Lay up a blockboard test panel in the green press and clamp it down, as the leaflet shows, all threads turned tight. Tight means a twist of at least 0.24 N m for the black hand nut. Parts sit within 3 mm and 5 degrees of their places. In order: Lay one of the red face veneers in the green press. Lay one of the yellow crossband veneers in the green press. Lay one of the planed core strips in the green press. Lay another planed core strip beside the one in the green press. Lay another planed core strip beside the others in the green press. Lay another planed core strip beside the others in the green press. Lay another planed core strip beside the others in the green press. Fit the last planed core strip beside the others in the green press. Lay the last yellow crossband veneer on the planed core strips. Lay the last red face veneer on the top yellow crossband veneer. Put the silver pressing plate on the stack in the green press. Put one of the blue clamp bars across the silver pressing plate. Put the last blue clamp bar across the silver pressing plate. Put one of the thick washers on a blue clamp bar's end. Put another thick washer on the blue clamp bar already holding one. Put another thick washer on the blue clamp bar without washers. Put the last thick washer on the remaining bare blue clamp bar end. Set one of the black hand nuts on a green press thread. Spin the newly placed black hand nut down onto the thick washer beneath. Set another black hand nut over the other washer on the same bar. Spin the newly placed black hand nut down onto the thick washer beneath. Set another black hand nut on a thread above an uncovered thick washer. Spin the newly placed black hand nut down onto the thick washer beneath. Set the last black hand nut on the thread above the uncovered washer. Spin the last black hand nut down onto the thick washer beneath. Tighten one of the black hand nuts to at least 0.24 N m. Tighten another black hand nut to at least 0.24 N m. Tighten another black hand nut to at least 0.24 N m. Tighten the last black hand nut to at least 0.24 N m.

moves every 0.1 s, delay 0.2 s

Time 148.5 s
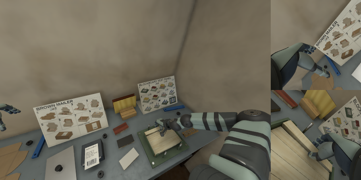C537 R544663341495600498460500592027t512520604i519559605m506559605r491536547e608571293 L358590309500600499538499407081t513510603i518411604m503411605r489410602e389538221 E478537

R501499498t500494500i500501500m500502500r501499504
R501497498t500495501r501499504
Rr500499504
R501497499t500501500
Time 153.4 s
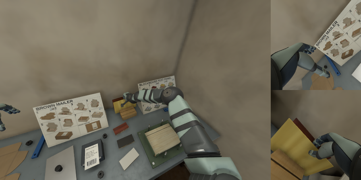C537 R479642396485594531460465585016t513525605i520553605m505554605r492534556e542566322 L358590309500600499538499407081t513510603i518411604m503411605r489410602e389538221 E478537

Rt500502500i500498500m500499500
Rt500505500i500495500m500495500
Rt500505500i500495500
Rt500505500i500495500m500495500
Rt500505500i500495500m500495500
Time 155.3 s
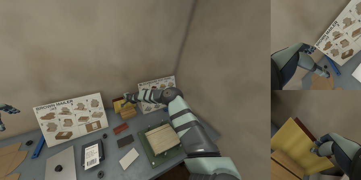C537 R479642396485594530460466585000t513534604i519545605m505545605r492534551e542566322 L358590309500600499538499407081t513510603i518411604m503411605r489410602e389538221 E478537

R500477500486500493500i499492497r500501498
R501467499487500494500
R501458499490500496500
R501451499492500496500
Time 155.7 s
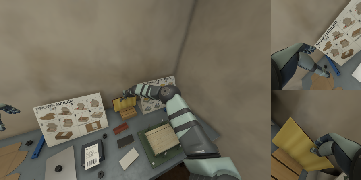C537 R478636397493599515458483589000t513534604i520545605m505545605r492534549e537562320 L358589309500600499538499407081t513510603i518411604m503411605r489410602e389538220 E478537

R503448498493501496500m500494497r499501499
R507451494493501497500
R512457488493500497500
R522472481492500496500
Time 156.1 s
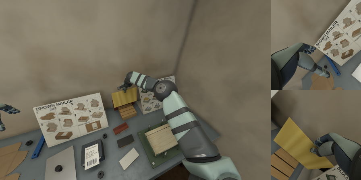C537 R479615397499600501458498591000t513534604i520545605m505545605r492535547e530554316 L358589309500600499538499407081t513510603i518411604m503411605r489410602e389538220 E478537

R530488475491501496500
R536504471490501496500
R538513468490501495500e532490500
R538518467489501495500
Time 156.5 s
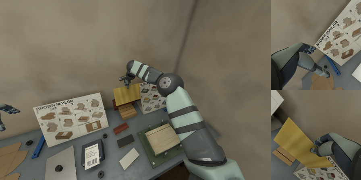C537 R487603389504599489458512590000t513534604i520545605m506545605r491536547e534544313 L358590309501600499538499407081t513510603i518411604m503411605r489410602e390538221 E478537

R537519468488500495500
R537520468488500495500
R537519467489501495500
R537518467489501495500
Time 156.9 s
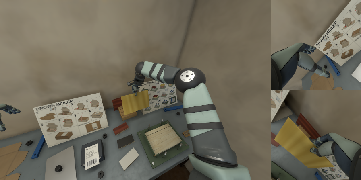C537 R503610375512596473461529587000t513534604i520545605m506545605r491536547e549540312 L358590309500600499538499407081t513510603i518411604m503411605r489410602e389538221 E478537

R537519467488501495500
R537519468489501495500
R537519468490500496500
R536519468490500496500
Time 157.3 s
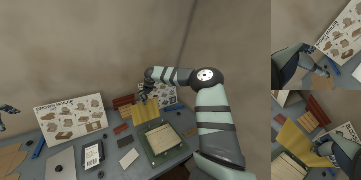C537 R519618360518589457465546581000t513534604i520544605m506545605r491536547e561539311 L358590309500600499538499407081t513510603i518411604m503411605r489410602e389538221 E478537

R536519468490501496500
R535517469492501497500e524510496
R531516471494500497500e523510496
R523511479495500498500
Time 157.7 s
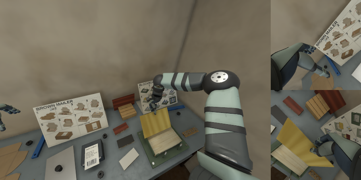C537 R536627345523580444469560573000t513534604i520544605m506545605r491536547e572541308 L358590309500600499538499407081t513510603i518411604m503411605r489410602e389538221 E478537

R514506487
R507504493499500499500
R503502496499500499500
R502500497
